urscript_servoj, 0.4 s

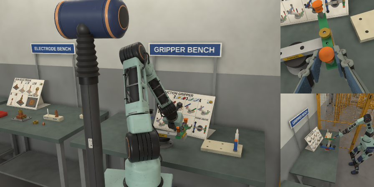R joints -24 30 -38 127 150 22 45, 604 -102 1010, 72 -15 -68, -23 -97 -3, 29. Torso joints 404. Base. Camera -766 -161 1581, 95 19 -25, 19 -98 -3
servoj([-0.4249, 0.5215, -0.6687, 2.2155, 2.6221, 0.3843, 0.7821])
rq_move(201)
set_torso([0.404])
set_base([0.000, 0.000, 0.0000])

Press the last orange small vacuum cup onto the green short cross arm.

servoj([-0.4338, 0.5178, -0.6779, 2.2186, 2.6300, 0.3887, 0.7754])
rq_move(166)
set_base([0.000, 0.000, -0.0001])
